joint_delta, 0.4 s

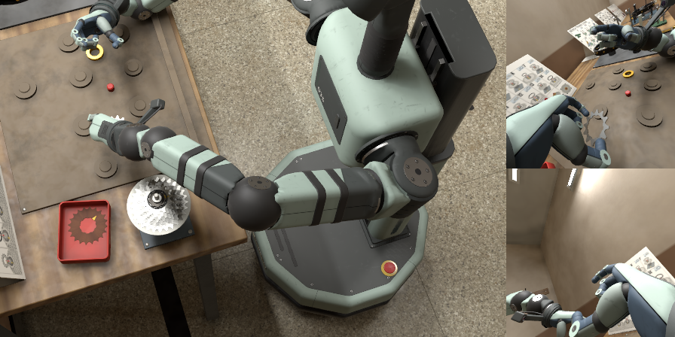R joints 56 58 91 64 -73 -50 13, 523 -285 1047, -13 97 22, 87 0 50, 37, tips 13 5 95, 13 74 96, 5 36 62, -8 34 55. L joints 113 2 60 77 24 -13 -33, 542 -138 958, -19 -26 -95, -77 64 -2, 29, tips 13 -11 92, 13 -68 92, 5 -38 53, -8 -36 47. Torso joints 695. Base. Camera 506 592 2453, -13 -35 -93, -95 31 1

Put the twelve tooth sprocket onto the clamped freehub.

R501500499501501501499499t500500500i500499500m500500500r500500500 L461563552530484520604485t501493499i501507498m500500500r500501500 B500500500
